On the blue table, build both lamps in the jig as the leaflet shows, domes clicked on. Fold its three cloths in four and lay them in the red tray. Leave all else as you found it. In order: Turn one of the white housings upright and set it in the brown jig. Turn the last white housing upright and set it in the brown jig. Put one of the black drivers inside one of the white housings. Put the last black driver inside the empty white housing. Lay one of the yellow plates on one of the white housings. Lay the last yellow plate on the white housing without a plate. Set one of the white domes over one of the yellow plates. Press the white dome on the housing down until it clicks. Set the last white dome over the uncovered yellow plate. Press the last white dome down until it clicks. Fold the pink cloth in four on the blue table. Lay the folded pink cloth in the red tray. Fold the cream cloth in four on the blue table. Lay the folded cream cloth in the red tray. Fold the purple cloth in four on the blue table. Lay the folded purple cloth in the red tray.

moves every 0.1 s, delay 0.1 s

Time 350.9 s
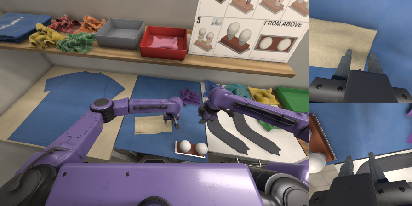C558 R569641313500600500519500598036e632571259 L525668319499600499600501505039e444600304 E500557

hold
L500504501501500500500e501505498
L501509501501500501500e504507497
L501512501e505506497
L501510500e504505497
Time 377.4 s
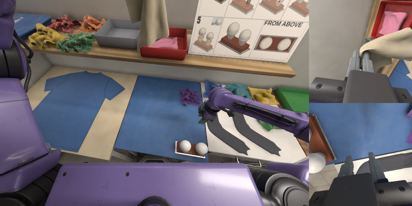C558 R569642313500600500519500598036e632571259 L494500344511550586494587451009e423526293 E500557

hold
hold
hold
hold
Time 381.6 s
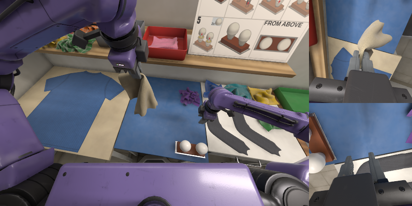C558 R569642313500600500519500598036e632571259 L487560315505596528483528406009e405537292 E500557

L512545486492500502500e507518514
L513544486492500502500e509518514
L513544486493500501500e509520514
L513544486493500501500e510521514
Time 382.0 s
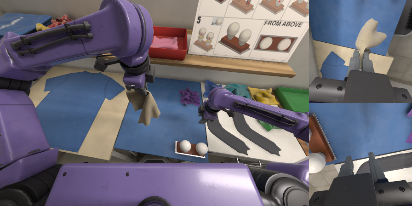C558 R569641313500600500519500598036e632571259 L490576311503598517482517403009e407543297 E500557

L513544486493500501500e511523514
L514544486493500501500
L514543486493500501500
L513540487494500501500
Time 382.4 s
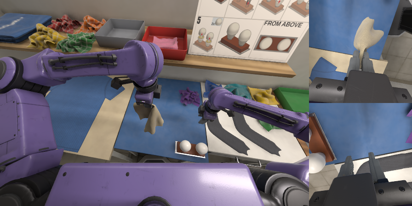C558 R569642313500600500519500598036e632571259 L496594305501600507482507402009e413552303 E500557

L511535488495500501500e511523510
L508527491496500500500e509519507
L506520493497500500500e506515505
L503511496498500500500
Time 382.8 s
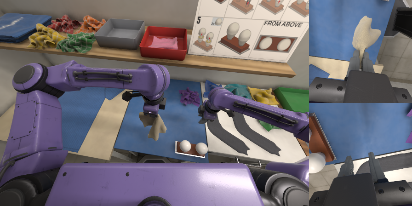C558 R569642313500600500519500598036e632571259 L500606301500600501482501402009e416559306 E500557

hold
hold
hold
hold
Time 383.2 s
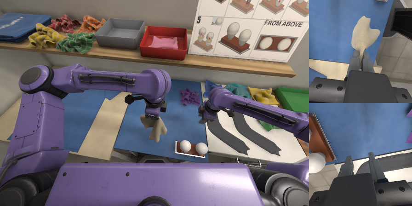C558 R569641313500600500519500598036e632571259 L500608300500600500481500402009e417559306 E500557

hold
hold
hold
hold
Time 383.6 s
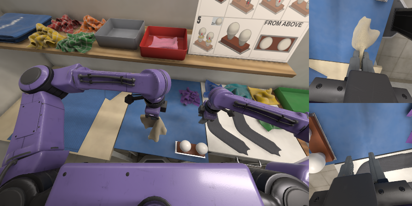C558 R569641313500600500519500598036e632571259 L500608300500600500481500402009e417559306 E500557

hold
hold
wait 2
L501504499
L503508499
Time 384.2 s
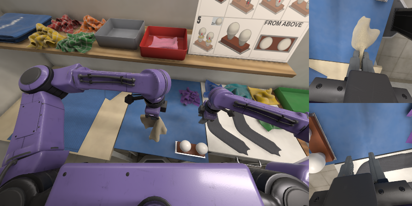C558 R569641313500600500519500598036e632571259 L500608301500600500481500402009e417559306 E500557

L505515497
L506520497
L505525498e505519504
L503527502
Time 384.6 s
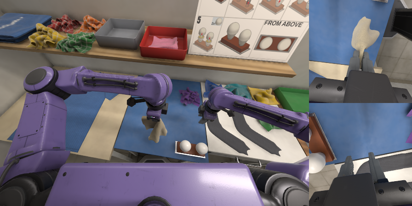C558 R569641313500600500519500598036e632570259 L502613300500600500481500402009e418563307 E500557

L497528507
L492528512
L488527515
L487526517e485523495
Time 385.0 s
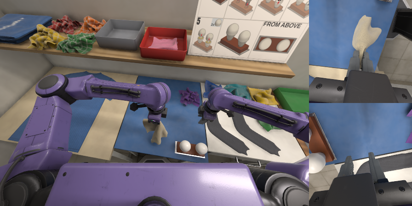C558 R569642313500600500519500598036e632571260 L501624302500600500481500402009e416571307 E500557

L486525518
L486525518
L486525519
L486526519
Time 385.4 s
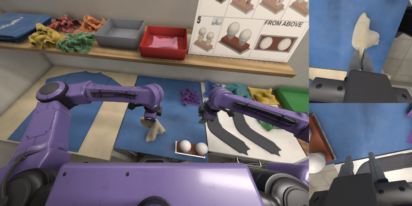C558 R569641313500600500519500598036e632571259 L496632309500600500481500402009e411578305 E500557

L486525519e488520492
L486525519
L486524519
L485524520
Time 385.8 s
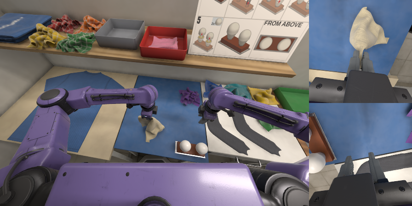C558 R569642313500600500519500598036e632571259 L491641315500600500481500402009e408584302 E500557

L485523520
L484523520
L485523520e493516492
L485523520
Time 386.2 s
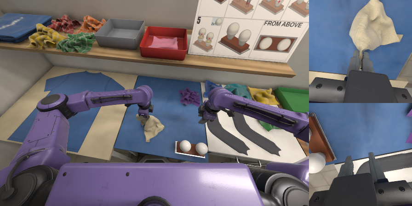C558 R569642313500600500519500598036e632571259 L486650322500600500481500402009e405589300 E500557

L485523520
L485522521
L485522522
L485522522
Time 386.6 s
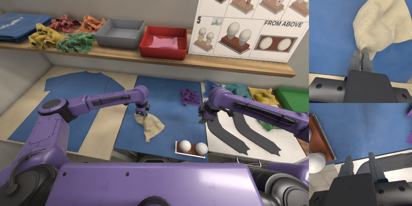C558 R569641313500600500519500598036e632571259 L480658330500600499481499402009e404593297 E500557

L485522522
L485521522e500511496
L486518520
L487515518
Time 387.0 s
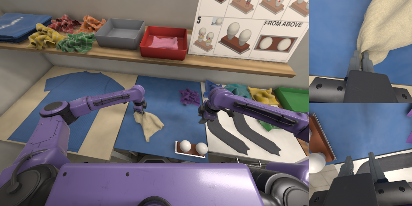C558 R569641313500600500519500598036e632571259 L475665337500600499481499402009e404596296 E500557

L490511515
L493508511
L496504507
L498502503
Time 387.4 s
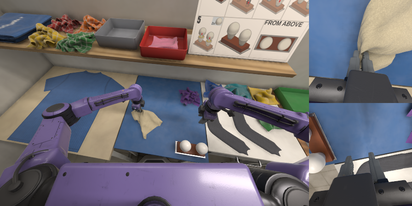C558 R569641313500600500519500598036e632571259 L472669342500600499481500402009e404597296 E500557

hold
hold
hold
R494500499500502500497
R488500498500505500500
